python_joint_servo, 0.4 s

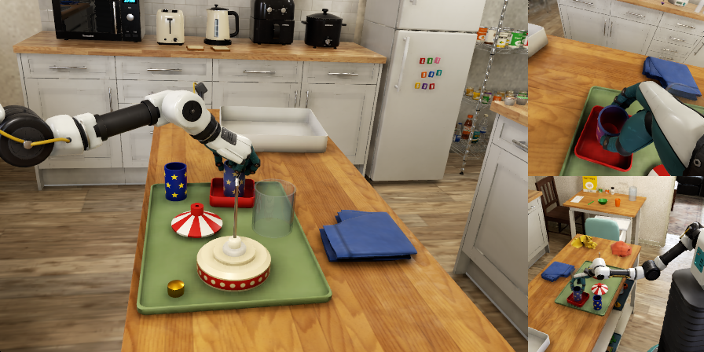R joints 40 1 59 -7 -55 51, 695 -248 90, 28 33 -90, 76 -65 0, 46, tips 17 14 125, 23 74 125, 6 75 125, -10 43 56, -22 42 51. Torso joints 416. Base. Camera 83 -1068 535, 59 69 -41, 77 -63 6
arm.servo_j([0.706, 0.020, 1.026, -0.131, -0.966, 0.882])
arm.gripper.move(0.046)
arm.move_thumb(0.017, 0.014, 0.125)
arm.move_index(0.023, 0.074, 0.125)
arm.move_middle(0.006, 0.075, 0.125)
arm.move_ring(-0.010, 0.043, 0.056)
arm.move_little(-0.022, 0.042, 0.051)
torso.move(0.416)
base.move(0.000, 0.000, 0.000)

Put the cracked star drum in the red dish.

arm.servo_j([0.701, 0.019, 1.005, -0.135, -0.940, 0.887])
arm.gripper.move(0.048)
arm.move_thumb(0.016, 0.011, 0.125)
arm.move_index(0.023, 0.077, 0.125)
arm.move_middle(0.006, 0.078, 0.125)
arm.move_ring(-0.010, 0.042, 0.056)
